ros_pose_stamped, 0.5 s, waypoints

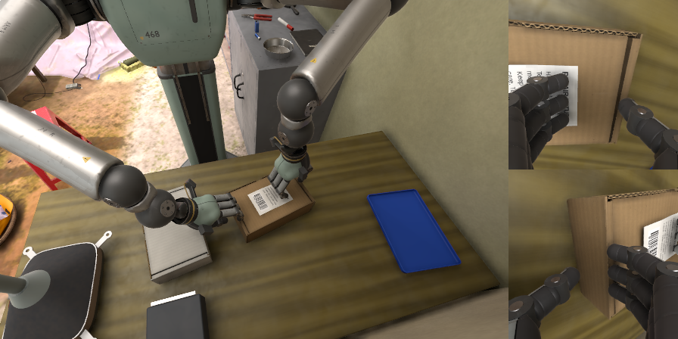R 554 46 70, -13 59 -79, -17 77 61, 28, tips 0 -23 145, 23 23 146, 0 23 147, -23 22 146. L 507 247 90, 1 11 -99, -23 97 11, 50, tips 0 35 145, 23 -33 147, 0 -33 147, -23 -33 147. Base. Camera 814 39 674, -54 16 -82, 25 97 2
right_pose: {position: {x: 0.5541, y: 0.0462, z: 0.0699}, orientation: {x: 0.103, y: -0.942, z: -0.319, w: 0.032}}
right_gripper: {position: 0.0278}
right_thumb: {thumb_x: 0.0000, thumb_y: -0.0229, thumb_z: 0.1446}
right_index: {index_x: 0.0230, index_y: 0.0226, index_z: 0.1465}
right_middle: {middle_x: 0.0000, middle_y: 0.0227, middle_z: 0.1466}
right_ring: {ring_x: -0.0230, ring_y: 0.0225, ring_z: 0.1465}
left_pose: {position: {x: 0.5066, y: 0.2467, z: 0.0902}, orientation: {x: -0.115, y: 0.992, z: 0.057, w: 0.011}}
left_gripper: {position: 0.0505}
left_thumb: {thumb_x: 0.0000, thumb_y: 0.0351, thumb_z: 0.1452}
left_index: {index_x: 0.0230, index_y: -0.0330, index_z: 0.1466}
left_middle: {middle_x: 0.0000, middle_y: -0.0331, middle_z: 0.1466}
left_ring: {ring_x: -0.0230, ring_y: -0.0326, ring_z: 0.1466}
base: {forward: 0.0000, left: 0.0000, turn_left: 0.000}

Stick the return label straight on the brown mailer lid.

right_pose: {position: {x: 0.5540, y: 0.0469, z: 0.0622}, orientation: {x: 0.102, y: -0.943, z: -0.314, w: 0.033}}
right_gripper: {position: 0.0248}
right_thumb: {thumb_x: 0.0000, thumb_y: -0.0236, thumb_z: 0.1453}
right_index: {index_x: 0.0230, index_y: 0.0194, index_z: 0.1465}
right_middle: {middle_x: 0.0000, middle_y: 0.0193, middle_z: 0.1466}
right_ring: {ring_x: -0.0230, ring_y: 0.0202, ring_z: 0.1460}
left_pose: {position: {x: 0.5197, y: 0.2259, z: 0.0851}, orientation: {x: -0.110, y: 0.992, z: 0.065, w: 0.010}}
left_gripper: {position: 0.0514}
left_thumb: {thumb_x: 0.0000, thumb_y: 0.0352, thumb_z: 0.1450}
left_index: {index_x: 0.0230, index_y: -0.0341, index_z: 0.1467}
left_middle: {middle_x: 0.0000, middle_y: -0.0338, middle_z: 0.1475}
left_ring: {ring_x: -0.0230, ring_y: -0.0329, ring_z: 0.1467}
base: {forward: 0.0000, left: 0.0001, turn_left: 0.000}
